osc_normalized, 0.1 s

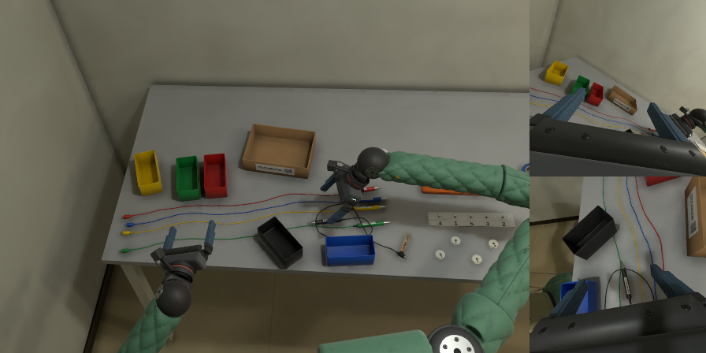R 640 -296 895, 21 54 -82, 91 -42 -4, 110. L 691 108 1038, 79 -61 -9, -55 -76 36, 110. Camera -131 279 2349, 53 -26 -81, -50 -86 -6

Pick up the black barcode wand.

[0.014, 0.000, 0.005, -0.044, 0.006, 0.000, -1.00, 0.000, 0.001, 0.000, 0.000, 0.000, 0.000, -1.00]
